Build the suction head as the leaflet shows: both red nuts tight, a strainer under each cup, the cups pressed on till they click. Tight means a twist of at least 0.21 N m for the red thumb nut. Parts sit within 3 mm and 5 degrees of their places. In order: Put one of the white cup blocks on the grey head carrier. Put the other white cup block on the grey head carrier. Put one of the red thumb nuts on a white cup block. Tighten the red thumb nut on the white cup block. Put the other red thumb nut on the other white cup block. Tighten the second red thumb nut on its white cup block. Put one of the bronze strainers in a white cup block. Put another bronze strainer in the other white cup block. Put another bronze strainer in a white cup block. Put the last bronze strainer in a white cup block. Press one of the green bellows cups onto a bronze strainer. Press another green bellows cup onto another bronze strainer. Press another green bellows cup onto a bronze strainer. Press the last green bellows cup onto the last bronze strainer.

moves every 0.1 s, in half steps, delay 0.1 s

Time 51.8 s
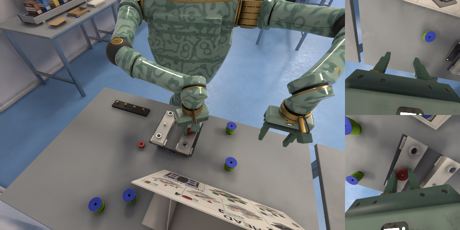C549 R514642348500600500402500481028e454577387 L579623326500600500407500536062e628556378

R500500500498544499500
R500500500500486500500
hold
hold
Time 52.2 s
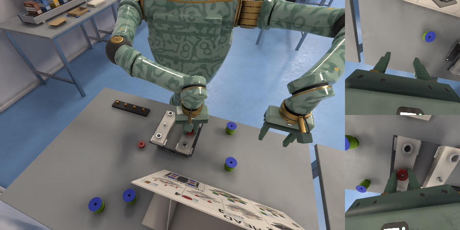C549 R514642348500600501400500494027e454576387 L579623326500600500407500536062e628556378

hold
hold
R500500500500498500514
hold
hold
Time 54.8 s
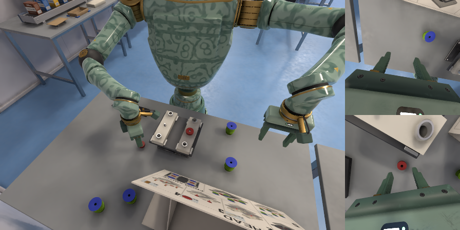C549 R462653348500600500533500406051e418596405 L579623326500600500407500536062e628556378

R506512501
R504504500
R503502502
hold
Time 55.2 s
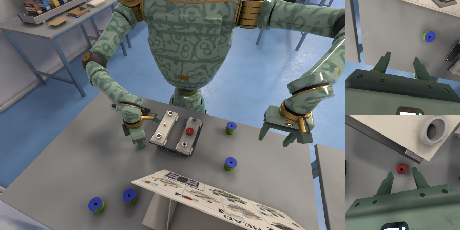C549 R463657348499600500533500406051e419598405 L579623326500600500407500536062e628556379

hold
R501508503
R501516503501500498491
R501522503
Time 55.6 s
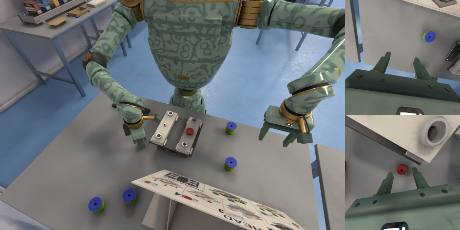C549 R463658348499600500533500406051e420599405 L579623326500600500407500536062e628556378

R501524503500500500497
R501518503
R501510503
R500504500
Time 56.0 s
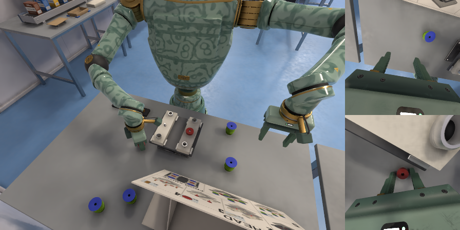C549 R464663349500600500533500406039e421601406 L579623326500600500407500536062e628556378

hold
hold
R500500500498500499473
hold
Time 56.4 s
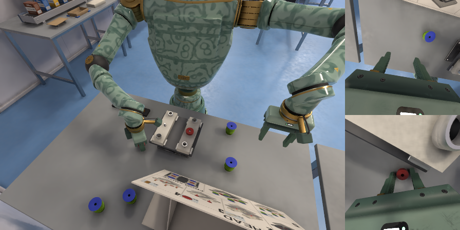C549 R464664348500600500533500406039e421602406 L579623326500600500407500536062e628556378

R499498502500500500500
hold
hold
hold
R502484501
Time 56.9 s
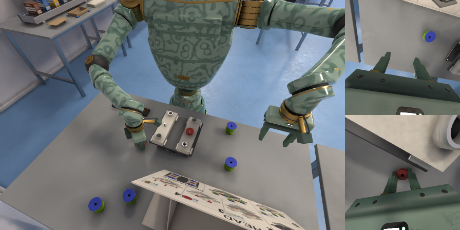C549 R463664349500600500533500406028e420602406 L579623326500600500407500536062e628556378

R501466503
R499454502500498500500
R501446503500490500500
R509432505502464501500
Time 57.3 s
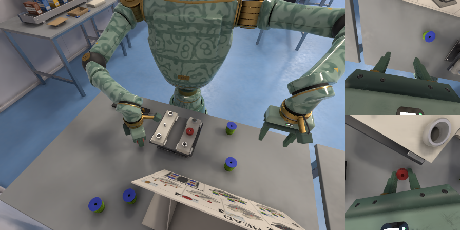C549 R463658349500600499534499406028e419599406 L579623326500600500407500536062e628556378

R518422508502436501500
R530420512502422501500
R542428519502416501500
R553438523500414500500
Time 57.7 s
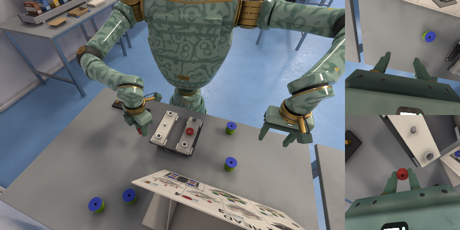C549 R467642350500600500569500427028e418591403 L579623326500600500407500536062e628556378

R560448527500418500500
R570464530499428502500
R570484530502444501500
R557500525502468501500e535512487
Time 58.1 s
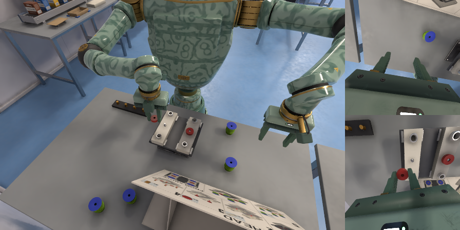C549 R483630357500600499599500486028e423587398 L579623326500600500407500536062e628556378

R537512516500490500500
R518516508
R505514503
R502510501
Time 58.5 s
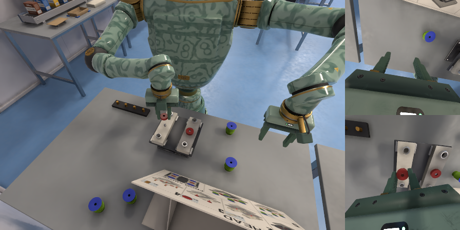C549 R489632360500600500600500495028e429589396 L579623326500600500407500536062e628556378

R501508503
R499506502
hold
R500500500
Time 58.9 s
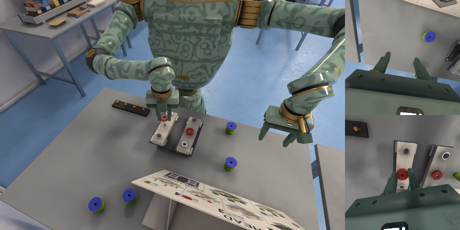C549 R489634360500600500600500495028e429591397 L579623326500600500407500536062e628556378

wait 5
R499500502
hold
hold
hold
R500500500
R500504496
R499506493
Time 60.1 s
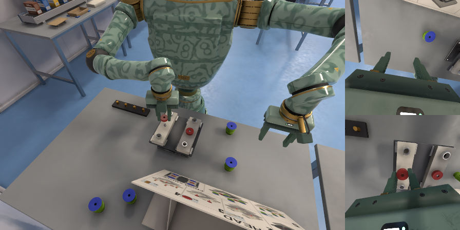C549 R489634360500600500600500495028e429591397 L579623326500600500407500536062e628556378

R499506493
R501506494
R500508496
R501510498
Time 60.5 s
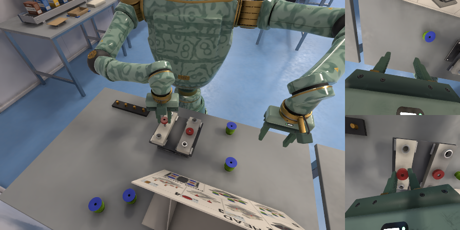C549 R489636358500600500600500495028e430592397 L579623326500600500407500536062e628556378

R500510500
R499510502
R499510502
R500510500
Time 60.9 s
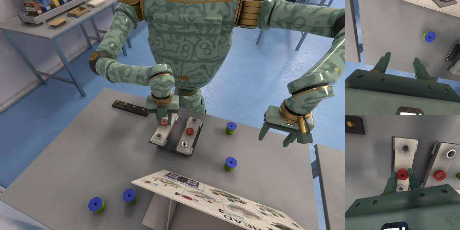C549 R489638358500600500600500495028e430594397 L579623326500600500407500536062e628556378

hold
hold
R499500502500546500500
R499500502500592500500
